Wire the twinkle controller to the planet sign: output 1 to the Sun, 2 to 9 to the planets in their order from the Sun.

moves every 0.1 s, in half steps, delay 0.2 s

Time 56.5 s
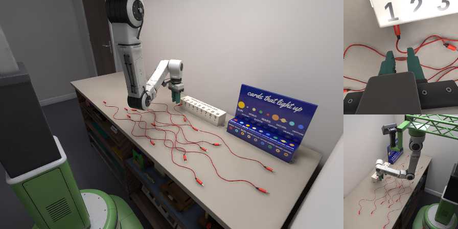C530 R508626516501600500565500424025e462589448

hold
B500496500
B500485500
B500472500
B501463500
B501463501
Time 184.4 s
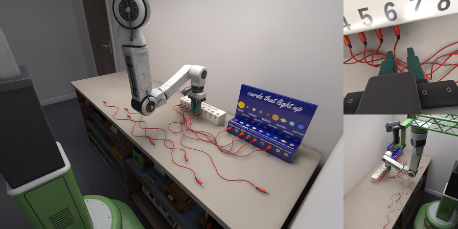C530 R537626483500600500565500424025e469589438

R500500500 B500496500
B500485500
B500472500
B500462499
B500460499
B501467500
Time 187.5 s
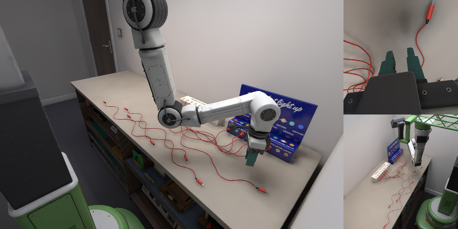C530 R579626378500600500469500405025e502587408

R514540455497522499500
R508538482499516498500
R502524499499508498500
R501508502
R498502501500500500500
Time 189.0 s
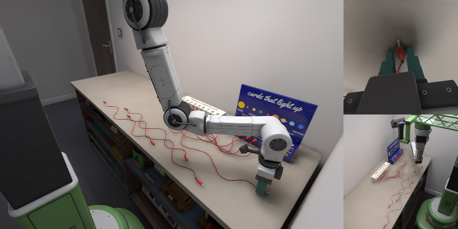C530 R584642361504600497444500417025e507585402

R500500500500500500475
hold
hold
hold
hold
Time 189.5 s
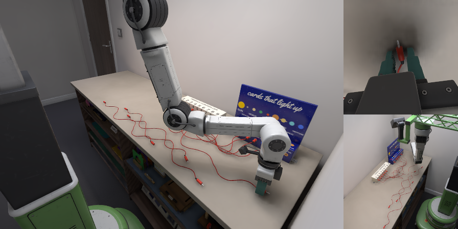C530 R584642361504600497444500417025e507585402

hold
hold
hold
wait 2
R500482500500498500500
R500462500500494500500
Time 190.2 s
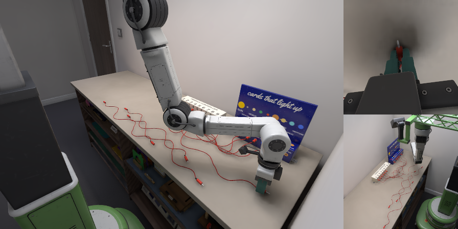C530 R584642361504600497444500417010e507585402

R503452503500484500500
R507452506500472500500
R513452512500464500500
R519456516500464500500
R527468524500464500500
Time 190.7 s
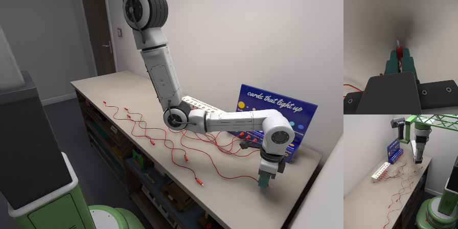C530 R585634362505600498454500411010e507585402

R532478530500464500500
R535486533500464500500
R538492534500462500500
R538498534500464500500
R539500534500464500500
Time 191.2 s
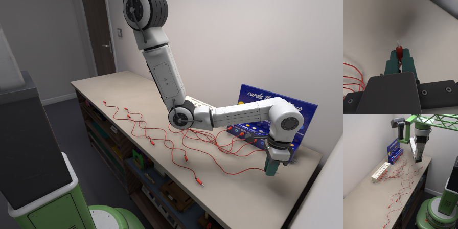C530 R592626368506600499486500401010e512583401

R538500534500464500500
R538498534500464500500
R538500534502464499500e524486490
R539500534501464497500
R537504533500464500500
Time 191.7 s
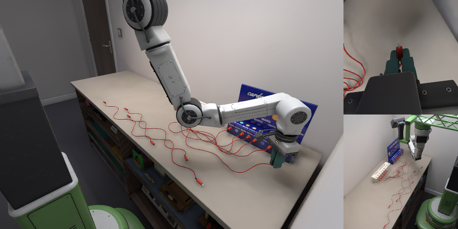C530 R603626378505600501522500402010e520579400

R538506534500464500500
R536510535500464500500
R535516533501464497500
R534522532501468497500
R531526529500474500500
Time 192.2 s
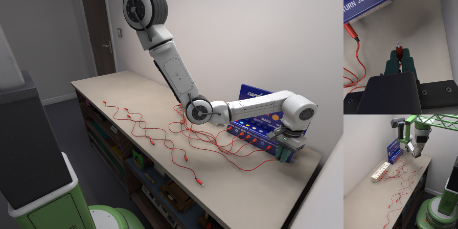C530 R613628387504600503553500415010e528575399

R526522522500484500500
R517520517
R510512509
R503504503
hold
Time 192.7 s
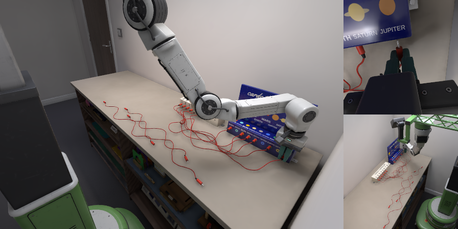C530 R620633393504600504566500425010e533572400

hold
hold
R503498503
R509498507
R513498512
R516498513501500497500
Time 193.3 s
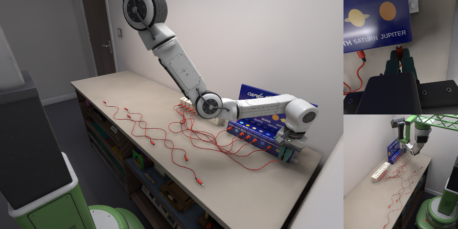C530 R621634394504600504566500424010e534571400

R523496519502500495500
R529494523504500494500
R529494525506500493500
R529492523505500491500
R529492523
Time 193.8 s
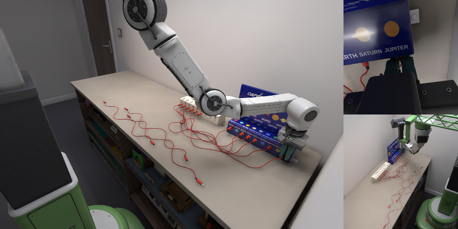C530 R624634396504600504565501424010e537569401

R530492522506500489500
hold
hold
hold
R513496510501500493500
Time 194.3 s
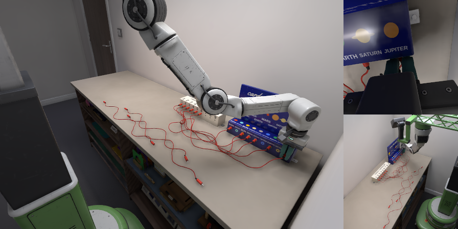C530 R624634397503600505565502424010e538568401

R499498498499498496500
R497500497497500499500
R497500499
hold
hold
hold
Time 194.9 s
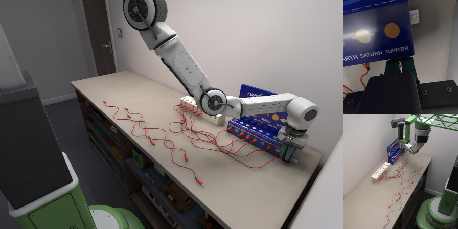C530 R624634397504600503565500424010e537569402

R497500499500498500515
hold
hold
hold
hold
hold
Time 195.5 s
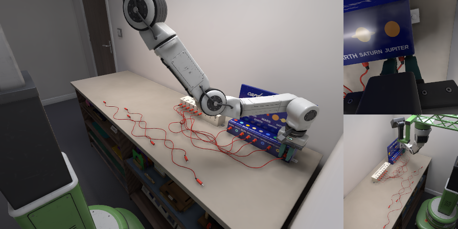C530 R623634396504600503566500425025e537569402

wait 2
R487484490
R472470483
R444460490500496500500
R421462508501490502500
R407474531501484502500
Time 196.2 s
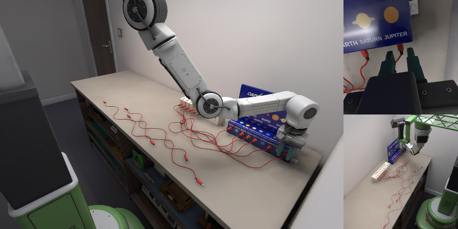C530 R618629394504600503566500425025e531574401

R404490550500480500500e414546522
R402500561498476501500
R402500563499476503500
R403500565499478503500
R403502565499478503500
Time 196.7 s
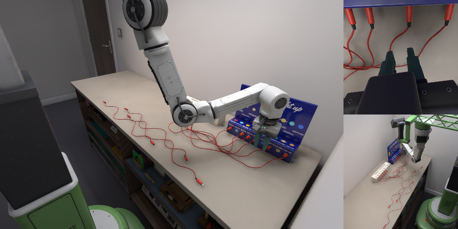C530 R595626405504600503577499437025e513583406

R403502565501478502500
R403500565501478502500
R405500564498478501500
R404502562498478501500
R404502562499478503500
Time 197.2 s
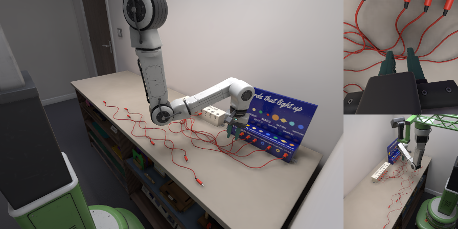C530 R568626424502600503589500455025e485589419

R404500562501478502500e410492534
R404500562500478500500e409488532
R404500562498478501500e408482524
R405500564498478501500e413478514
R405500564500478500500e414474506
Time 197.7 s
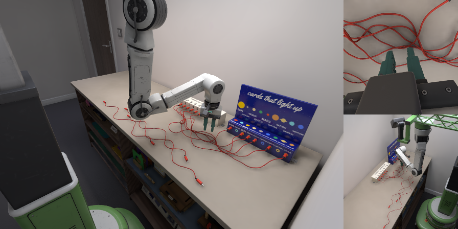C530 R545626439501600503596500472025e466588427

R404500562500478500500e418474499
R404500562498478501500e423472492
R406500561498480501500e430470487
R406500561501480502500e437470482
R404500562501478502500e442472480
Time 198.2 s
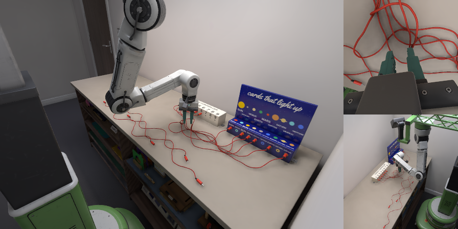C530 R518626457501600502600499493025e440580427

R404500562500478500500e450474477
R404500562500478500500e457476479
R406500561500478500500e466478479
R404500562498478501500e472480483
R404500562500478500500e478484487
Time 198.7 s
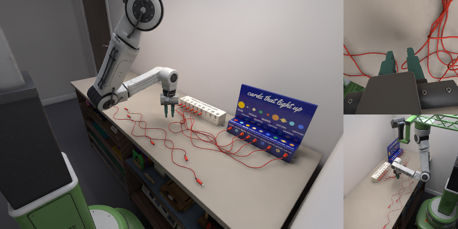C530 R493626474500600502599500513025e427573422

R405500564500478500500e482486492
R406500561500480500500e486488497
R404500562500480500500e489490504
R404500562500478500500e489492511
R406500561500478500500e490490517
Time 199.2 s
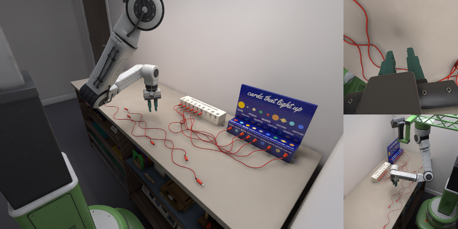C530 R471626489500600501595500530025e423570420

R406500561500478500500e488488524
R407500563500478500500
R405500564501478502500
R404500562501478502500
R405504560500480500500
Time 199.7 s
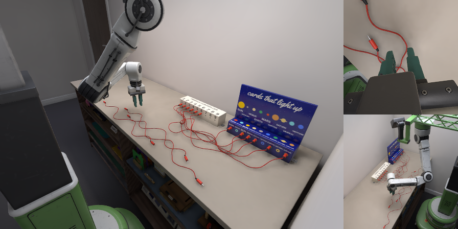C530 R443626507500600500586500550025e420566428

R418518553500480500500
R432532545501482502500
R459540527501486502500
R482540509501490502500
R498526501
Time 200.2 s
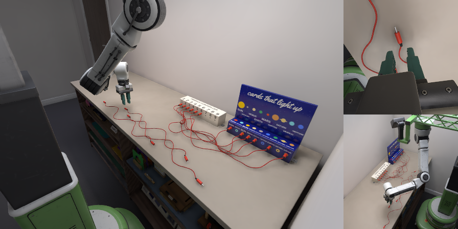C530 R425630520500600500577500563025e418563437

hold
R500500500
hold
hold
R503516501500492500500
R503532503500486500500
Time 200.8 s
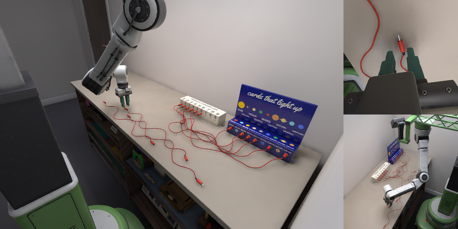C530 R424635520500600500575500566025e419563438

R503538503502490499500
R501530502502496499500
R500518500
hold
hold
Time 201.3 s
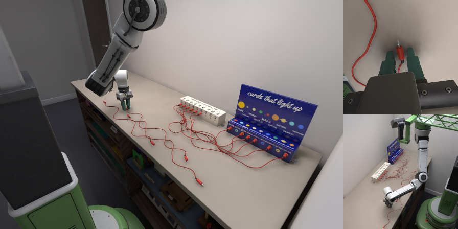C530 R424642521500600500571500571025e422565439

R500498500500500500475
hold
hold
hold
hold
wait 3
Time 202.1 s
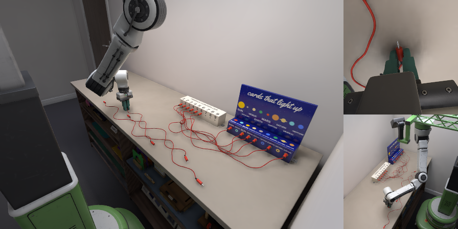C530 R424642521500600500571500571010e422565439

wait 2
R499478498
R503456497500504500500
R517432493500516500500
R538424487498528501500
R565442474498534501500
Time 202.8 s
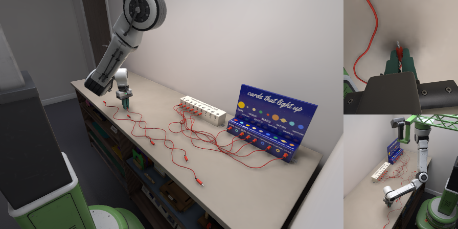C530 R424638520500600501571500570010e421565438

R585468466500538500500
R601488462499540498500
R603496461499540498500
R603500461497540499500
R602500459500538500500
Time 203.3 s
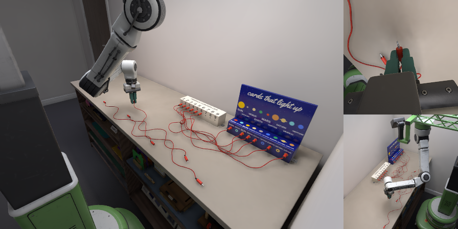C530 R442626513500600501589500545010e419564433

R603500461500538500500
R603500461500540500500
R603500461499540498500
R602498459499538498500
R602498459500538500500
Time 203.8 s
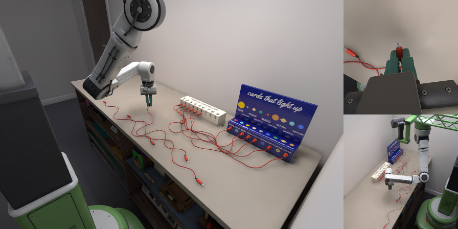C530 R471626502500600501600500507010e423568435

R602500459500540500500e526508539
R602500459500540500500
R601498462500538500500
R601498462499538498500
R603500461499540498500
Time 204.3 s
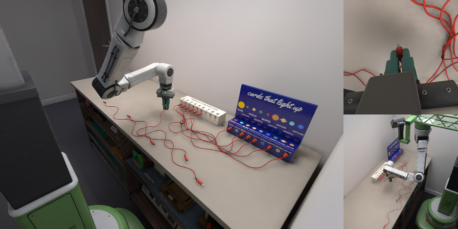C530 R498626491500600501596500472010e431571444

R602500459500540500500e561514544
R603500461500540500500e567514544
R602504465500538500500e574514539
R600512470499538498500
R589526486501530497500
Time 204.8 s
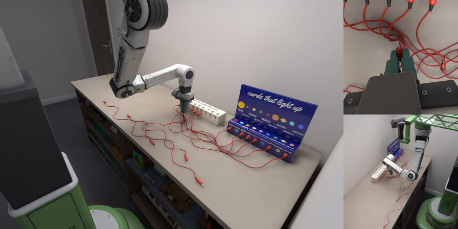C530 R525626480500600500580500439010e449575455

R575534500502522499500
R552532507
R532524509502504499500
R514512507
hold
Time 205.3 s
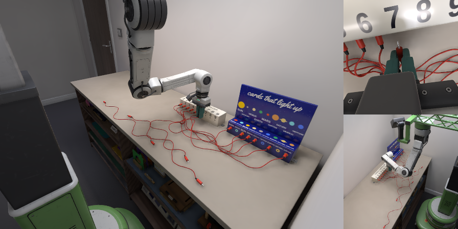C530 R545633478500600500566500425010e464578458

R499500503
hold
hold
R500500500
hold
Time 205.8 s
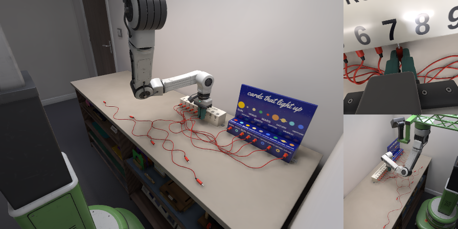C530 R546634479500600501565500424010e464578458

R506500504
R512498508
R515498511
R514498514501500497500
R518498519502500495500
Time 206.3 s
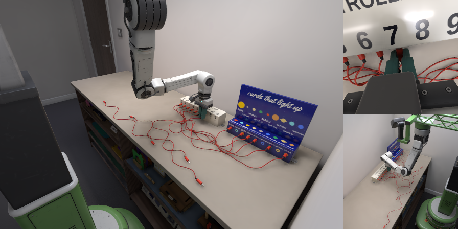C530 R547634480500600500566500424010e467578459

R526496522506500493500
R523494521506500493500
R523492519506500493500
R521492520507500491500
hold
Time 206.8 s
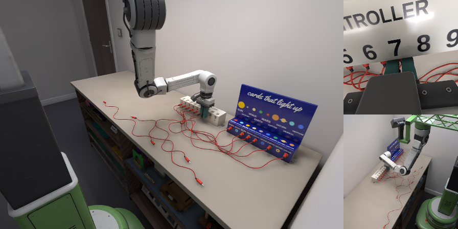C530 R550634482500600500565501424010e469577461

hold
R509496507504500494500
R500500500499500498500
R497500497
R499500498500500500500
R499500498
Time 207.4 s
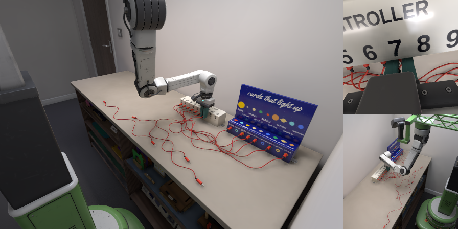C530 R550634482500600500565500424010e469577460

hold
hold
R499500498500500500515
hold
hold
R499500496498500501500
